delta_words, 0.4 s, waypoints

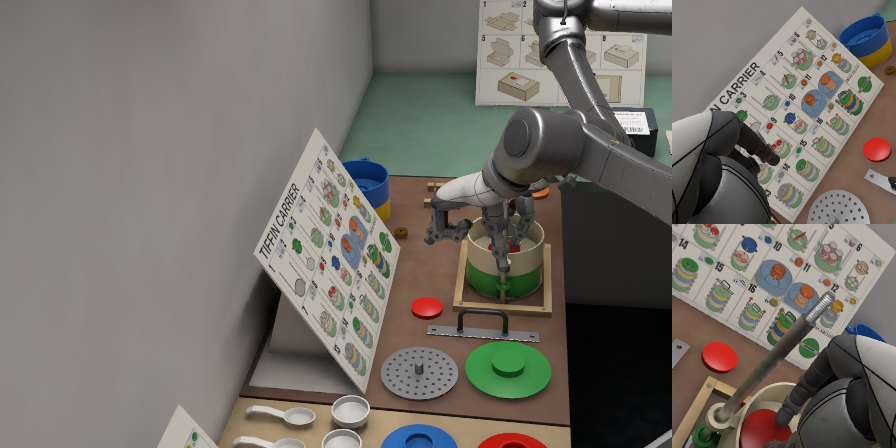R 240 836 1261, -1 100 0, -94 -1 35, 6, tips 16 34 135, 17 66 135, 7 47 80, -11 44 72. L 139 688 1015, 0 100 0, 80 0 -59, 73, tips 9 10 133, 17 -112 134, 7 -47 80, -11 -43 72. Base. Camera 950, -4 53 85, 100 7 0

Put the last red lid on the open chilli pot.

R left 1 up 17 away 1 close 1t500500499i500500500m500500500r500500500 L left 3 down 8 away 12 close 11t501492501i499511502m500500500r500500501 B500500500
